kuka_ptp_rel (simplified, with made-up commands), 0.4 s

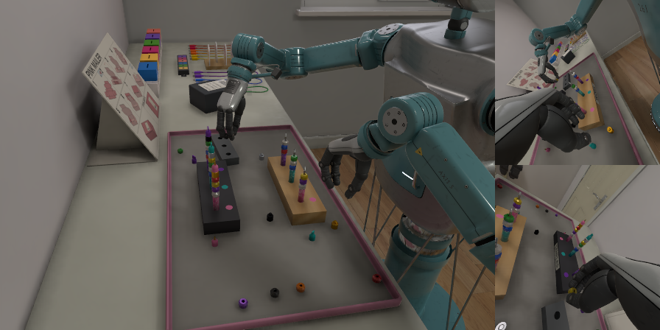R joints 75 40 -51 102 71 -76 2, 565 -142 109, 0 0 -100, 65 76 0, 9, tips 15 35 124, 24 58 125, 6 59 125. L joints 60 56 -33 138 86 -82 2, 389 161 135, 1 0 -100, -39 92 -1, 26, tips 15 -26 124, 24 -68 125, 6 -67 126. Torso joints 203. Base. Camera 686 693 547, -17 -83 -54, -98 18 3

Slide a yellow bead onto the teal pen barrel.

R: PTP_REL {A1 2.48, A2 -5.50, A3 -2.13, A4 12.59, A5 -4.85, A6 -6.71, A7 17.12}
R: GRIP(0.0)
L: PTP_REL {A1 -26.78, A2 26.98, A3 12.02, A4 -2.11, A5 15.91, A6 21.39, A7 -30.27}
L: GRIP(26.6)
